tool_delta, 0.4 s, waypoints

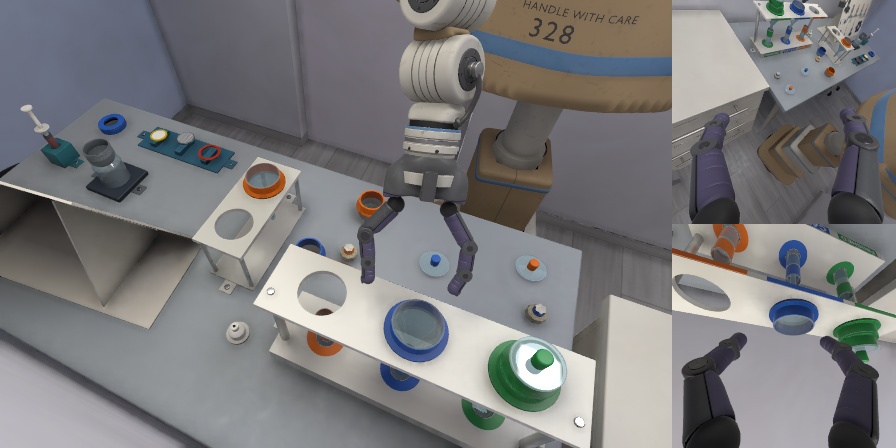R 85 425 232, -9 79 -61, 99 0 -15, 87, tips 0 -52 146, 0 51 147. L 713 330 411, -77 61 -20, -50 -36 79, 126, tips 0 75 146, 0 -74 147. Base. Camera 688, -1 80 59, 100 2 0

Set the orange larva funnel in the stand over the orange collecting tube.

R590415429505500507501t500500500i500500500 L501501501500500500500 B500500500
